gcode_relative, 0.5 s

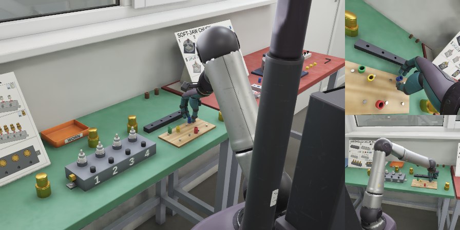R 610 -148 33, 0 0 -100, 100 2 0, 26, tips 15 26 124, 24 68 125, 6 68 126, -10 40 66, -22 39 59. Base. Camera -397 541 644, 77 -47 -44, -51 -86 2

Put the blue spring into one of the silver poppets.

G91 G1 X0.1 Y1.1 Z-0.4 A0.0 B0.0 C0.0 S17.2
M100 (thumb) -0.3 4.6 -0.1
M100 (index) 0.0 -4.2 0.0
M100 (middle) 0.0 -5.9 0.0
